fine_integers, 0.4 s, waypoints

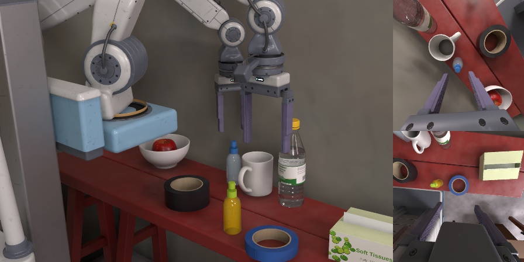R 428 -444 751, 0 0 -100, 0 -100 0, 80. L 657 -169 663, 0 0 -100, -83 55 0, 50. Camera -406 -1051 1134, 68 65 -33, 68 -73 -4
42780,-44434,75053,31414,-5,-1,8000,65710,-16940,66269,-14847,27683,86,5000

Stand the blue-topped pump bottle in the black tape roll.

42771,-44425,75071,31416,-5,-2,8000,65892,-17251,60156,-15062,27561,30,5000
